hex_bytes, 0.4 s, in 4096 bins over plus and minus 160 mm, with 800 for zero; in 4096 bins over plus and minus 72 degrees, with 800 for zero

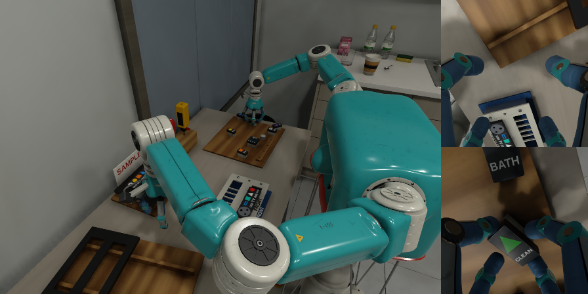R 165 718 1223, -1 100 -1, 100 0 -10, 42, tips 0 -28 123, 22 0 122, 0 27 123, -23 0 122. L -131 511 449, 0 100 0, -100 0 -5, 76, tips 0 45 123, 44 0 123, 0 -45 123, -44 0 123. Base. Camera 757, 0 59 81, 100 0 0

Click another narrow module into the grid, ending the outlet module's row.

7BE803718800800800C9D8008008008008008008007F48008138007FE80080080080080080064C800800800800800800800800800800800800800800800
